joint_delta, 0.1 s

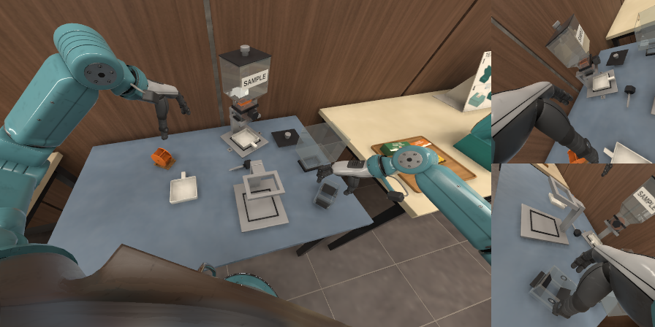R joints 50 42 -48 90 81 -67 -41, 504 -189 97, 0 0 -100, 32 95 0, 76, tips 15 1 125, 21 92 126, 4 92 125. L joints 47 61 -18 128 59 -97 41, 454 321 293, 0 0 -100, -100 0 0, 96, tips 15 12 123, 21 -106 124, 4 -106 125. Torso joints 318. Base. Camera 137 21 587, 60 17 -78, 28 -96 0

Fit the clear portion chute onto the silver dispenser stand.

R493498498492497507492496t500503500i500497500m500496500 B500500500
